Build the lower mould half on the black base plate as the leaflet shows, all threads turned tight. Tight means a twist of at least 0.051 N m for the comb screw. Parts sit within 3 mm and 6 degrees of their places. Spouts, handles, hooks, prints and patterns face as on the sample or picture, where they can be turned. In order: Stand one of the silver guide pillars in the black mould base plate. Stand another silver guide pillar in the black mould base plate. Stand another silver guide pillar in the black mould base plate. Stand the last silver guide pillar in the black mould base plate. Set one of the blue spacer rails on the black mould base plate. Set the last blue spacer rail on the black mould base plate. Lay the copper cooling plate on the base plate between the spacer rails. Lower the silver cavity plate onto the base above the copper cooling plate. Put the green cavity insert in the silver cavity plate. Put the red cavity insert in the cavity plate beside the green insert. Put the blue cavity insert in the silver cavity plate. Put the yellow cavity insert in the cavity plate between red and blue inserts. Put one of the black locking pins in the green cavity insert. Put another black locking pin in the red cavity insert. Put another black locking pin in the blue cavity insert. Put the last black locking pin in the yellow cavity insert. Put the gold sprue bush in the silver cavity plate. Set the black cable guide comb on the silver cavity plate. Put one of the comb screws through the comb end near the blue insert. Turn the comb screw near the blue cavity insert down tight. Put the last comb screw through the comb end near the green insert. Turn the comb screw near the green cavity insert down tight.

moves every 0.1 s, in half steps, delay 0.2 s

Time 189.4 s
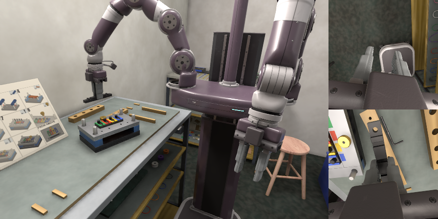C521 R420580475499600502424498565017e469473471 L549585349485598484429501570036e577469388

R580530402498506498500
R586532413498506498500
R585532421498506498500
R569524441
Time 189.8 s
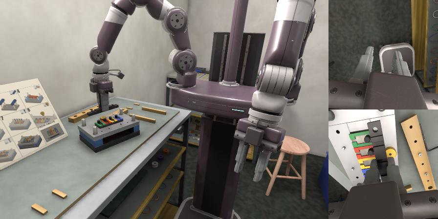C521 R434586452499600501428498569017e473472459 L550585348485598484429501570036e577469388

R546516461498502498500
R525508481
hold
hold
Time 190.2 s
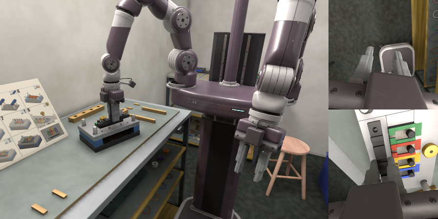C521 R446591440500600501429499571017e476472451 L550585348485598484429501570036e577469388

hold
R502506500
R502514500498502502500
R500516500
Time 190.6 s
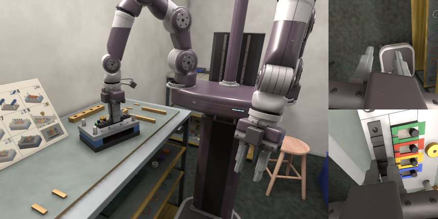C521 R447592440500600500430500571017e477472451 L550585349485598484429501570036e577469388

R502516502500500500500
R502516502
R502514502
R502508502
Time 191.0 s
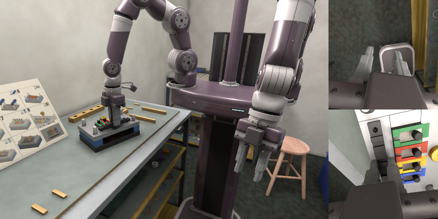C521 R447596440499600500430500571017e474475450 L550585348485598484429501570036e577469388

hold
hold
hold
R502500502
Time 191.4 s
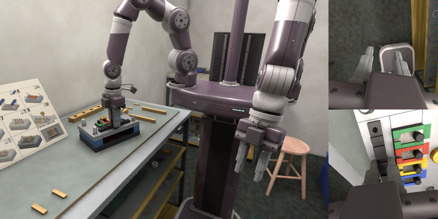C521 R447597440499600500430499571017e473476449 L550585348485598484429501570036e577469388

R502500502500500500510
R502498502500500500505
hold
R500498502
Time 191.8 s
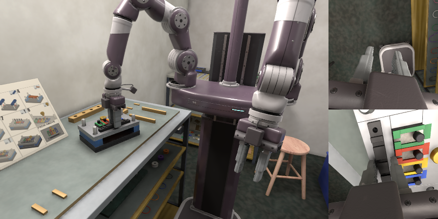C521 R447597439499600500430499571026e473476449 L550585348485598484429501570036e577469388

hold
hold
hold
hold
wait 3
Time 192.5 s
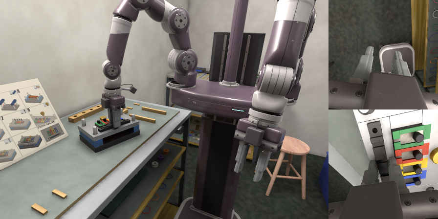C521 R446597440499600500430500571022e473476449 L550585348485598484429501570036e577469388

R503498504
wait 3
R502478502
R497460509
R484456533500498500500
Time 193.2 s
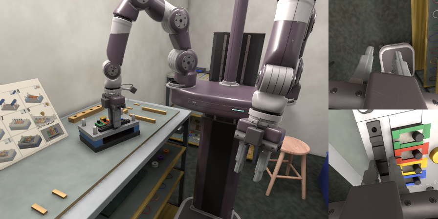C521 R446597440499600500430500571022e473476449 L550585348485598484429501570036e577469388

R468462559
R452470580500496500500
R442482596500494500513
R439500603502494500500
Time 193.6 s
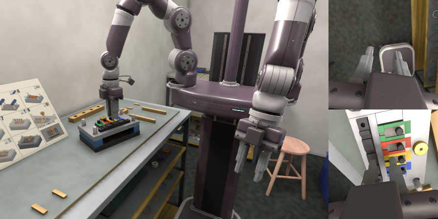C521 R443589447499600500429500571022e476471455 L550585348485598484429501570036e577469388

R439518603502494500500
R445542591502494500500
R457560577502496502500
R469556554
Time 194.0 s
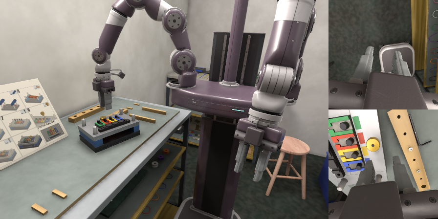C521 R430588468500600499426501567035e469474467 L550585349485598484429501570036e577469388

R484540533502498502500
R495520517
R501506506
hold
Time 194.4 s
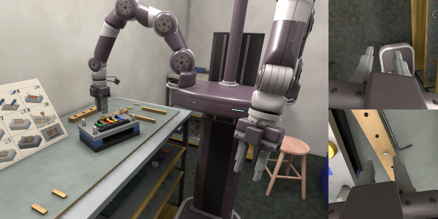C521 R422600480500600500425501566035e460484474 L549585349485598484429501570036e577469388

hold
hold
hold
R500516500
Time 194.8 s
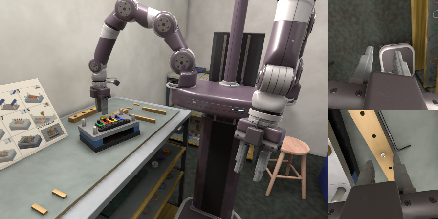C521 R422601481500600500425500566035e459485475 L550585349485598484429501570036e577469388

R500534500500500500486
R500538500
R502532500
R502516500
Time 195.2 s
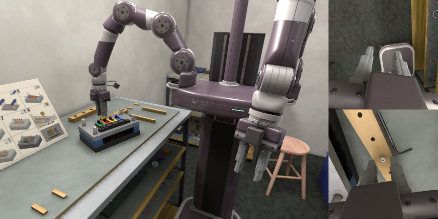C521 R422606481500600500425500566021e457488475 L550585349485598484429501570036e577469388

hold
hold
R502498502500500500478
hold
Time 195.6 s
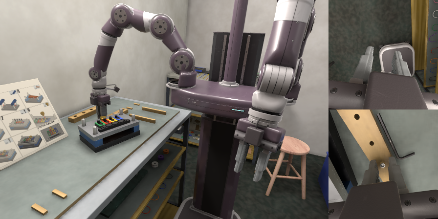C521 R421609481500600500424500566021e455491475 L550585349485598484429501570036e577469388

hold
hold
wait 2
R504480499
R504458499
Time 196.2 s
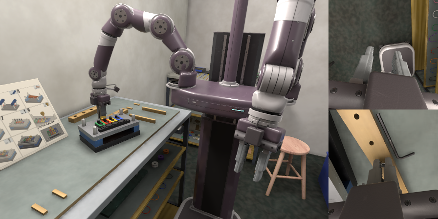C521 R421609481500600500425500566008e455491475 L550585349485598484429501570036e577469388

R502436500
R504424499500498500500
R514420489500494500500
R530424476500490500500
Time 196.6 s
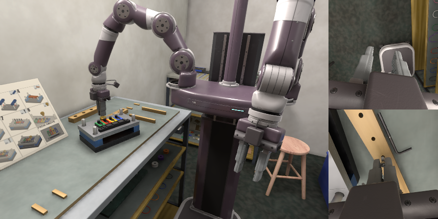C521 R421601481500600500425500566008e459485475 L549585349485598484429501570036e577469388

R557444455500482500500
R582468436500474498500
R593484428500470498500
R594490426498468498500
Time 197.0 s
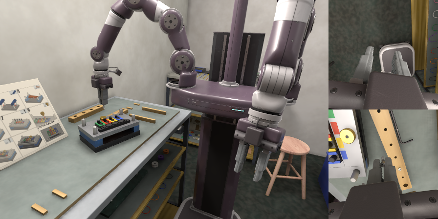C521 R428586475499600501419499559008e470473470 L550585349485598484429501570036e577469388

R593498428498468498500
R586504434500470498500
R566506449500478498500
R545506467497486496500
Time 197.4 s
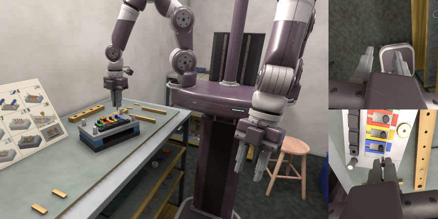C521 R447584459499600501408498539008e483467462 L550585348485598484429501570036e577469388

R523504484498492498500
hold
hold
hold
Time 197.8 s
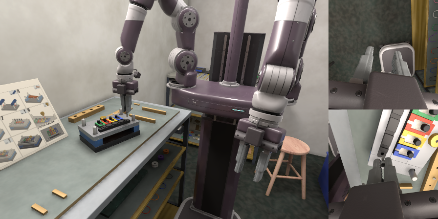C521 R458585451500600501404499528008e487466458 L550585348485598484429501570036e577469388

hold
R502508500
R502520500500500502500
R500524500
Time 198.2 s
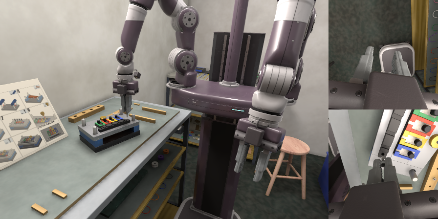C521 R458585451500600501404500527008e487466458 L550585349485598484429501570036e577469388

R502524502500500502500
R502526502
R502524502
R502514502
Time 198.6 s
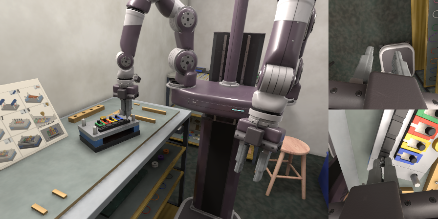C521 R458591451499600501404499527008e483469457 L550585348485598484429501570036e577469388

hold
hold
hold
R500502502500524500500
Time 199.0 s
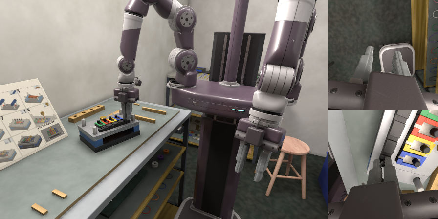C521 R458594451498600501404498528008e480471456 L550585349485598484429501570036e577469388

R500502502500552500500
R500502500500576502500
R500502500500592502500
R498502500498598502500
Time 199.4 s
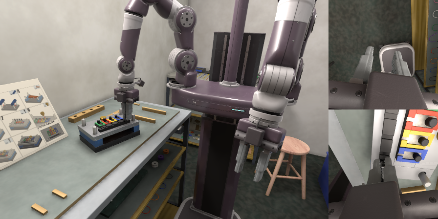C521 R458594451499600501414498552008e481471456 L550585348485598484429501570036e577469388

R498502500498600502500
R498502502498602502500
R498502502498602502500
R498502502500602502500
